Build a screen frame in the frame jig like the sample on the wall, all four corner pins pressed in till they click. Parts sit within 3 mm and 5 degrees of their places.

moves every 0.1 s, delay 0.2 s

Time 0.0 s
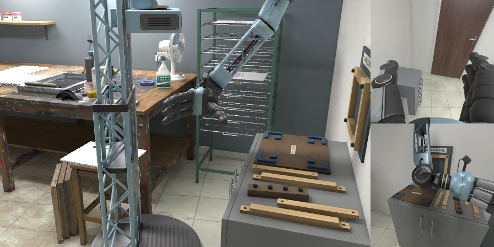C519 R505586526478507403403492521152t500408676i530590678m500590678r470590678e588487609

hold
R501500501502500502500t500503500i500497500m500497500r500497500
R502499501504499506500t500507500i500493500m500493500r500493500
R505498503508497511500t500510500i500490500m500490500r500490500
R508498504512496516500t500510499i500490499m500490499r500490499
R510497505515495520500t500509499i500490499m500490499r500490499
R511497505516494523500t500508500i500490500m500490500r500490500
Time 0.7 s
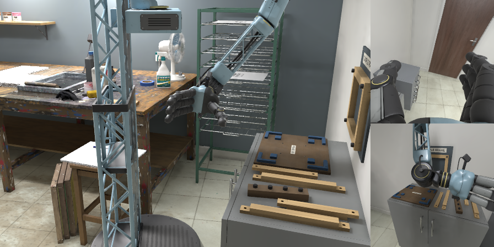C519 R506586527479512403404480518142t500416677i530581679m500581679r470581679e588485609

R512497505517493524500t500507500i500489500m500489500r500489500
R512497505517493523500t500507500i500489500m500489500r500489500
R511497505517492523500t500507500i500488500m500488500r500488500
R511498505517490523500t500507499i500489500m500489500r500489500
R512498505516488522500t500508499i500495500m500495500r500495500
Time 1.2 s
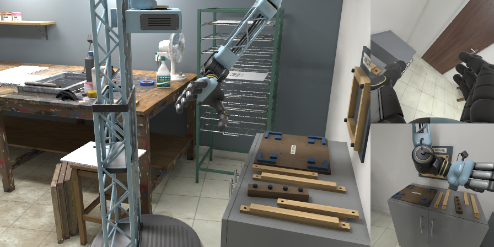C519 R511585530481530406417444499117t500426676i530567678m500567678r470567678e587468613

R512498505516487521500t500509499i500496500m500496500r500496500
R512498505515486521500t500509500
R511498505515485521500t500502501i500496500m500496500r500496500
R511499505514484520500t500514501i500490500m500490500r500490500
R511499505514483520500t500501500i500499500m500499500r500499500
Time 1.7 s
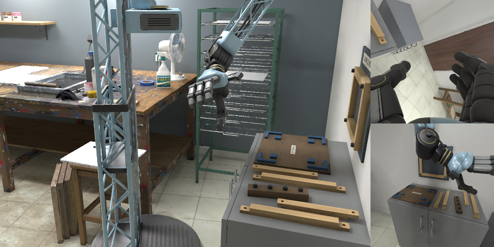C519 R518585532485550415453421462095t500438676i530556678m500556678r470556678e585453617

R511500505513482519500
R511499505513481519500t500499499
R511500505512480518500i500503500m500503500r500503500
R512500505512479517500t500501500
R512500505511478516500i500501500m500501500r500501500
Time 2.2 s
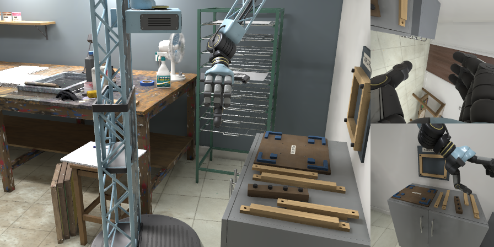C519 R524585535491565424498424435090t500441676i530554678m500554678r470554678e582442621

R511500505510477516500
R511501505510476516500
R511501505509476515500
R511501504508476514500
R511501504508475513500
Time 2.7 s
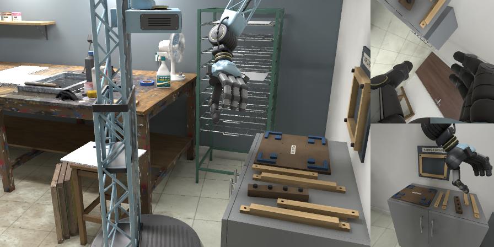C519 R530585538498576435546443432090t500442676i530555678m500555678r470555678e579434621

R511501505507474513500
R510501504506474512500
R511502504505473512500
R511502505505473511500
R511502505504473511500
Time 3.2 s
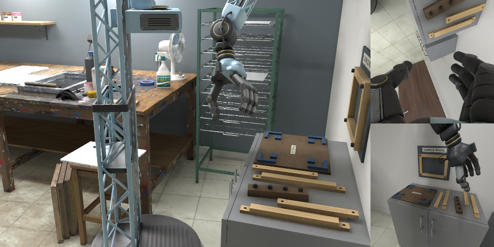C519 R536586541506584446583465456090t500442676i530555678m500555678r470555678e577430620

R510502504504473510500e500500501
R511503504503472510500e502503502
R511502504502472509500e502504502
R511503505502472508500e503505504
R510503505501471508500e504508505
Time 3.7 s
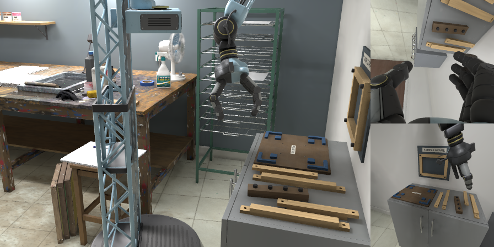C519 R541587543514589457599485501090t500442676i530555678m500555678r470555678e577429620

R510503504500471508500e505510507
R510503504499471507500e507512511
R510504504499472507500e507515513
R511503504499471507500
R511504504498471506500
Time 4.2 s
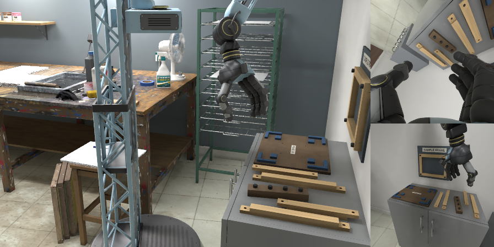C519 R547589546521592466587499550090t500442676i530555678m500555678r470555678e579434624

R510504504498471506500
R509504505498472505500
R510503504497474505500
R508503503497478504500
R506502502498484503500e504513511
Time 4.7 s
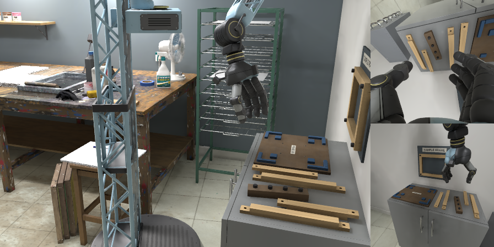C519 R552591548525594475551509586090t500442676i530555678m500555678r470555678e583442630

R503502502500491501500e503509505
R502501500500496500500
R500500500
hold
hold
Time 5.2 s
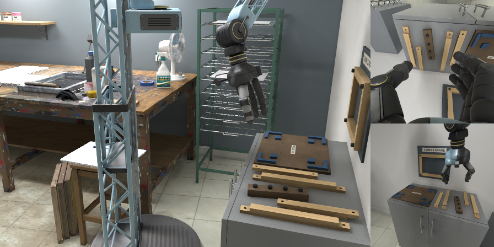C519 R554592549527594479532512594090t500442676i530555678m500555678r470555678e584448634

R503504500501500501500t500504500i500496500m500496500r500496500
R508510499503500501500t500507500i500493500m500493500r500493500
R515518499505500502500t500510500i500489500m500489500r500489500
R521526498508500504500t500512500i500488500m500488500r500488500
R526533498510499505500t500512500i500488500m500488500r500488500
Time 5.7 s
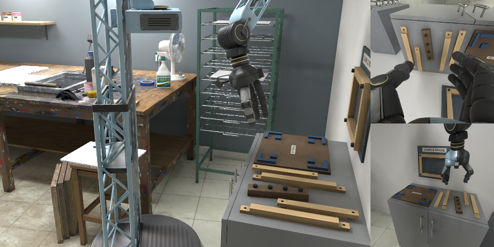C519 R556594549526595480532511594085t500444676i530552678m500552678r470552678e584448633

R529536498511499505500t500512500i500488500m500488500r500488500
R530538498511499505500t500512500i500488500m500488500r500488500e503517471
R531538498511499505500t500506500i500495500m500495500r500495500e503521472
R531539499512498505500t500505500i500495500m500495500r500495500e502526469
R532539498512499505500t500503499i500498500m500498500r500498500e502528472
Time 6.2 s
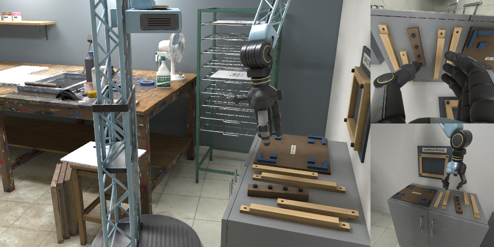C519 R570612549518598498530496595048t500462676i530533678m500533678r470533678e585453620

R530537498511499504500t500511497i500494499m500494499r500494499e502533476
R528534499510499504500t500503500i500499500m500499500r500499500
R522528499509499503500t500506499i500497499m500497499r500497499
R517522499506499502500t500498501i500502500m500502500r500502500
R510513499504500501500
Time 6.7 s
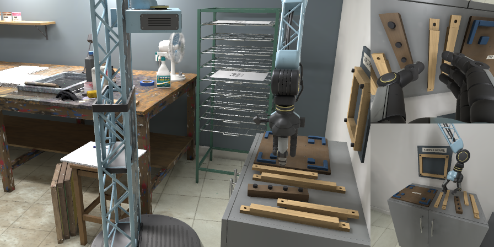C519 R585631549509598517529481594037t500469675i530529678m500529678r470529678e587469607

hold
hold
hold
R500501501499500500500
R501509504497500501500
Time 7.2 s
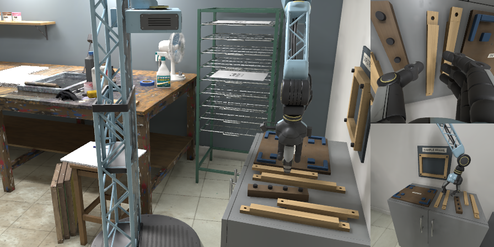C519 R588636549507597523529476593039t500468676i530530678m500530678r470530678e586476603

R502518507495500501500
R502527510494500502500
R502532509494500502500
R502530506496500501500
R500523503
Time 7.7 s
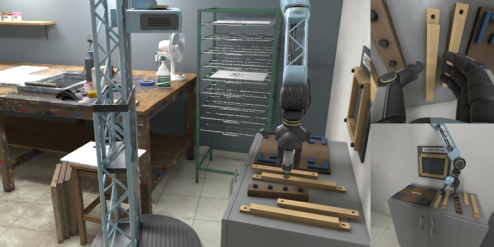C519 R589644551505599516530483594039t500468676i530530678m500530678r470530678e587480608

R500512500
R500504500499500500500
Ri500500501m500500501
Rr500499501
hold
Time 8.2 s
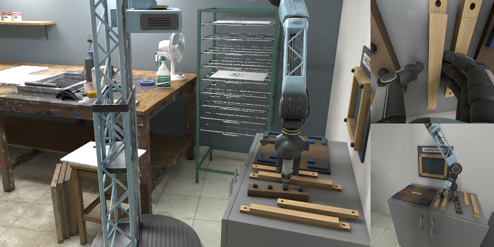C519 R589652553504599514530486594040t500468676i530531678m500531678r470531678e588488610

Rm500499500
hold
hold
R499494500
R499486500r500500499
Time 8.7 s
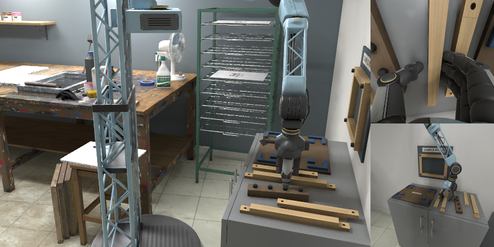C519 R589652553504599513530486594040t500468676i530531679m500531678r470531679e588488610

R500475500
R498469500501500500500
R490468500503500499500
R483473500506499498500
R481484500507499498500
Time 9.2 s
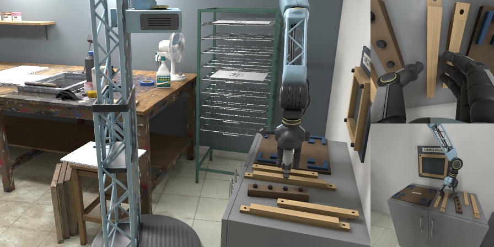C519 R588642553504599514530486594039t500468676i530531679m500531678r470530678e588480611

R484494500506499499500
R490500501504500499500
hold
hold
hold
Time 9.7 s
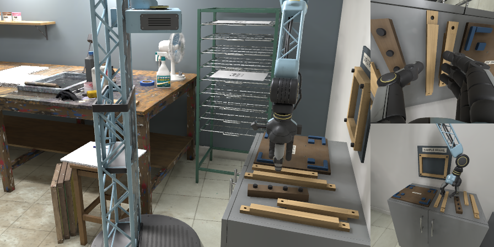C519 R581636553507597522529477593039t500468676i530531679m500531678r470530678e587473604

R500507502498500501500
R501515504496500502500
R502524507494500502500
R503528508493500502500
R500526506
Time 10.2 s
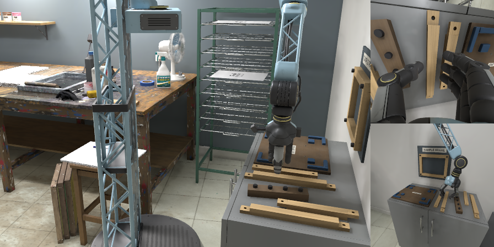C519 R581640554506598519529480594039t500468676i530531679m500531678r470530678e587476606

R500519502497500501500
R500514499
R501512500e500512502
R500508501e500509502
hold
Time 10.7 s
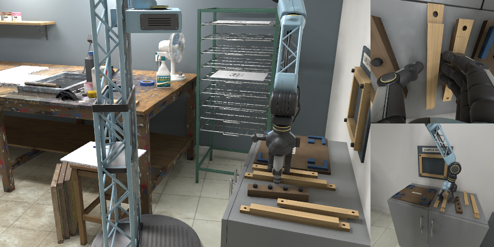C519 R582651555504599513529486595039t500468676i530531679m500531678r470530678e588485610

hold
hold
R500500500t500503501i500495500m500496500r500497501
Rt500504501i500494500m500494500r500496501
Ri500494499r500496500
Rt500506500i500494500m500494500r500494500
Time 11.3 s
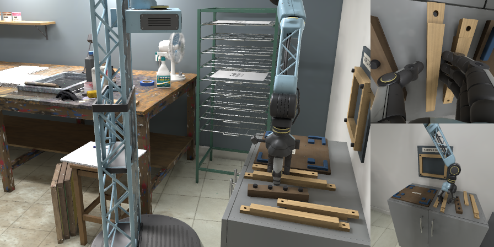C519 R582652556504599513529487595039t500468676i530530679m500530678r470530678e588487611

Rt500506500i500494500m500494500r500494500
Rt500506500i500495500m500494500r500495500
Rt500502499i500499499m500499499r500499499
Rt500508497i500496498m500496498r500497498
Rt500515494i500493497m500493497r500493497
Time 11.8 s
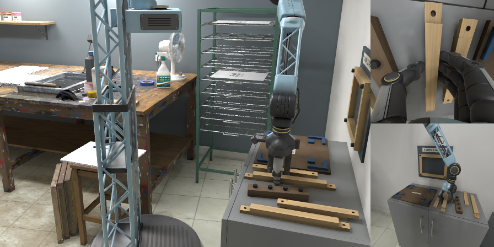C519 R582652556504599513529487595027t500473677i530523679m500523679r470524679e588487611

Rt500519493i500490497m500490497r500491497
hold
R500499500
R499494500
R497486501
R497474503500502499500
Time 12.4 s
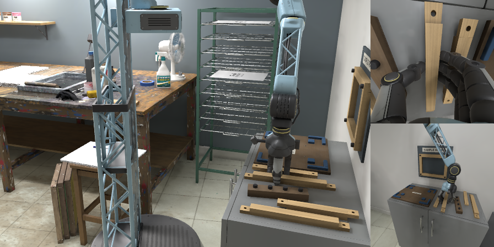C519 R582653556504599513529486595025t500474676i530522678m500523678r470523678e588487611

R496464508500504499500
R504462517499509497500
R514470531499516495500
R524480541498522492500e499469529
R529487545498525491500e499476535
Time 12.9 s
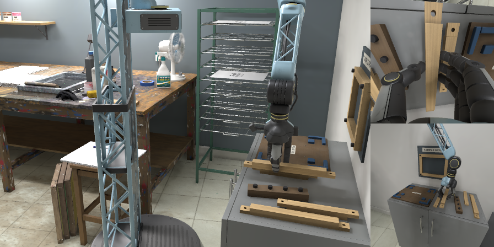C519 R581639559507599512535486593025t500474676i530522678m500522678r470523678e588474614

R531491546498526491500e499482541
R533493546499526492500e498485541
R534496546500526493500
R535497545501527494500
R536498544502527494500
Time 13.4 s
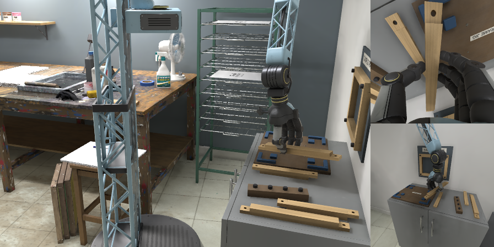C519 R594633578523597503565482574025t500474676i530522678m500522678r470523678e587461632

R537500543503527495500
R538502542505527496500
R540503540506527497500
R540505539507526497500
R540506539508526497500
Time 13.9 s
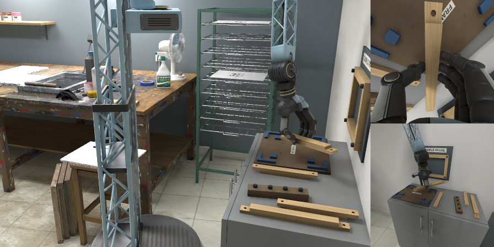C519 R613632601531595493590473535025t500474676i530522678m500522678r470523678e585456645

R539508537508525497500
R538509534508523498500
R532511526506518498500
R523512516504511499500
R512511507502506499500
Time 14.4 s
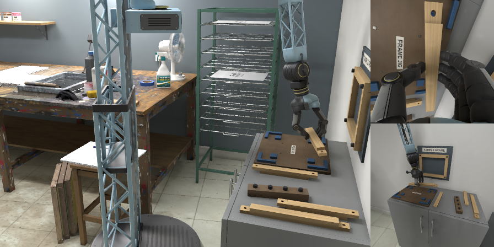C519 R633636620531595490594468487025t500474676i530522678m500522678r470523678e586458647

hold
R501500500
hold
hold
R504507501501500500500
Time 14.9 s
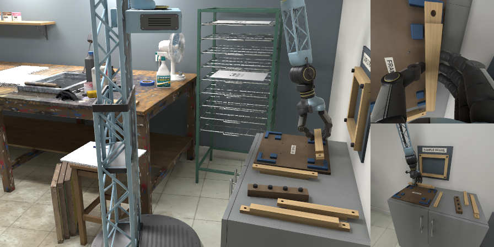C519 R641640626531595490590468471025t500474676i530522678m500522678r470523678e586463647

R507514501503501499500
R506516501
R503511499
R499506499
R497502496
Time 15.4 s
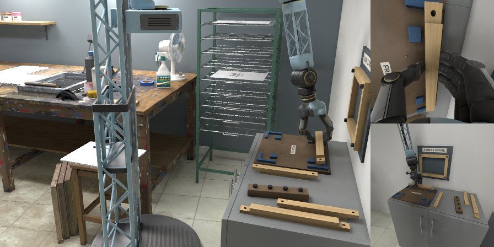C519 R643644627531595492590468469025t500474676i530522678m500522678r470523678e587468644

R498502496499500501500
R499503498498500501500
R498503502499500502500
R497502502500500504500
R500503500502500509500
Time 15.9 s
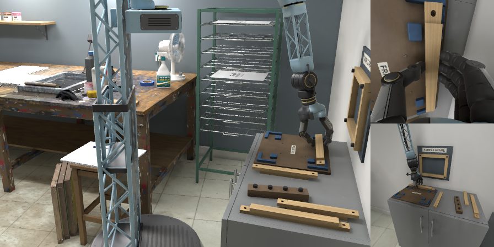C519 R643647626531595492590468470025t500474676i530522678m500522678r470523678e588470644

R504504499504500512500
R505505498504500512500
R504505499503500508500
R502502500502499504500
hold
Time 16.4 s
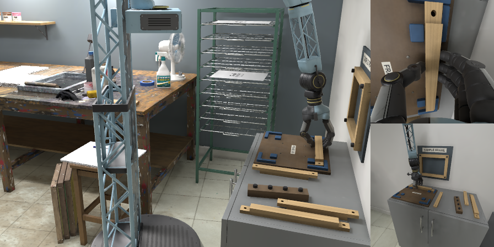C519 R643649626517598495593483469025t500475676i530522678m500523678r470523678e589472631

hold
R500500500500500500500
hold
Rt500513496i500493498m500492498r500494499
R500499500t500504498i500498499m500497499r500498499
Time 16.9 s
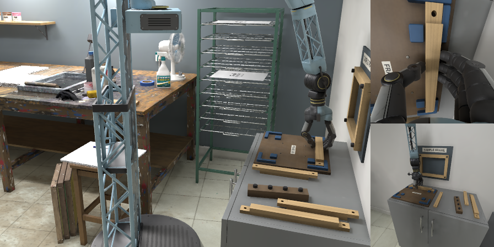C519 R643650626513599497594487469025t500475676i530522678m500523678r470523678e589473627

R500497500t500499500i500501500m500501500r500501500
R500495500
R499492500i500501500m500501500r500501500
R498484499t500499500i500501500m500501500r500501500
R495474497500499500500t500497500i500503500m500503500r500503500
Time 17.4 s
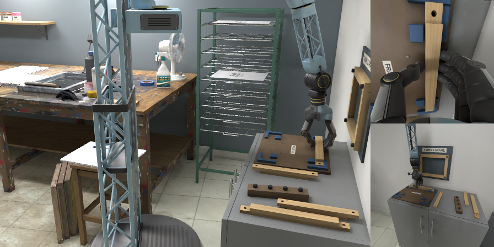C519 R643648626513599496594487469028t500472676i530524678m500524678r470524678e589472627

R487467485498495499500t500494500i500507500m500506500r500506500
R478467470496490499500t500495500i500506500r500505500
R470477455494486499500t500497500
R466488446493483498500
R463495443493481498500
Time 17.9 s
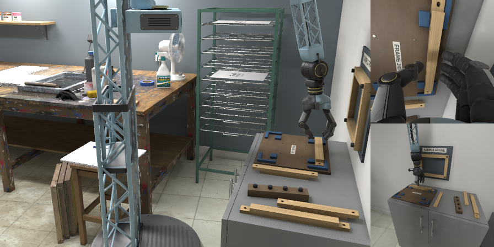C519 R637635618515599494596484479039t500468676i530530678m500529678r470530678e587458625

R464495443493481498500
R464496442493482498500e498495491
R464497442494481498500e499500490
R465497441496481499500e499503481
R465498440497481500500e497503469
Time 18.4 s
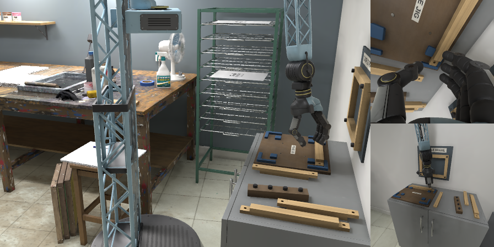C519 R619632589522597489597479513040t500467676i530531678m500530678r470530678e585451619

R466500439498480500500e494504455
R466502439499480500500
R467501439500480501500
R467502440501479502500
R468502439502479502500e479506438
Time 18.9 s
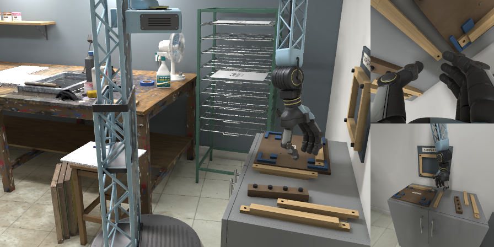C519 R604631561526596493588479544040t500467676i530531678m500530678r470530678e583453602

R468503438502479502500
R469504438503479503500
R469505439503479503500
R470505438504479504500
R470506439504478504500
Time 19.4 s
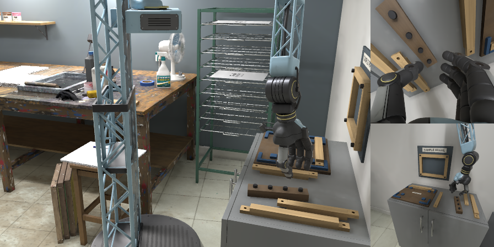C519 R586633528522597507564480575040t500467676i530531678m500530678r470530678e573457572

R472505442504479505500
R473505447504481504500
R480504459503486503500
R486504471502490502500
R494502486
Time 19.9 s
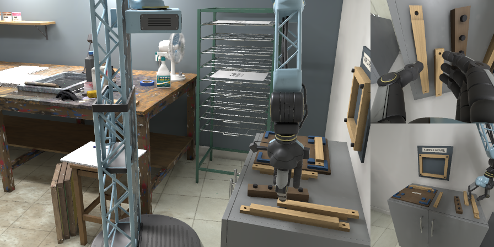C519 R571636499510597521535477591040t500467676i530531678m500530678r470530678e565473556

hold
R500499500499500500500
hold
R501501501
R501507503498500501500
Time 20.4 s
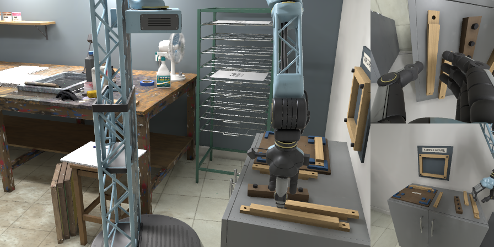C519 R569636494507597523529476593040t500467676i530531678m500530678r470530678e563479552

R501515506496500502500
R502523509494501502500
R502528510493501502500
R501526507
R500520504497500501500
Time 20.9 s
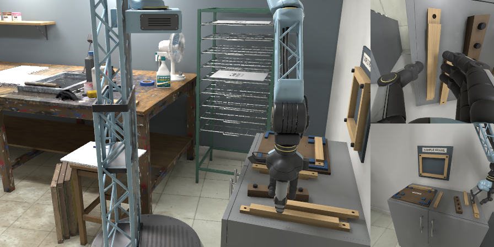C519 R569643496505598517530483594040t500467676i530531678m500530678r470530678e565482555

R500515500
R500513501
R500507500
hold
hold
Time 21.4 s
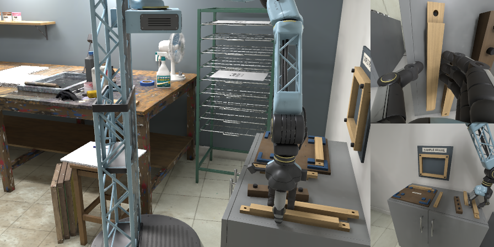C519 R570652497504599513531486594040t500467676i530531678m500530678r470530678e566489557

Rt500502500i500497500m500497500r500499500
Rt500505500i500494500m500494500r500495500
hold
Rt500505500i500494500m500494500
Rt500505500i500494500m500494500r500495500
Rt500505500i500494500m500494500
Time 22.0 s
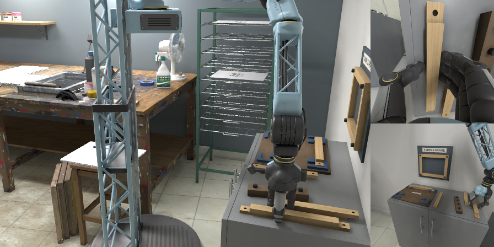C519 R569653497504599513531486594031t500471676i530526678m500526679r470526678e566490557

Rt500501500i500499499m500499499r500495500
Rt500504499i500497499m500497499r500499500
Rt500511496i500494498m500494498r500496499
Rt500518493i500491497m500490497r500493497
Rt500519493i500490497m500490497r500492497
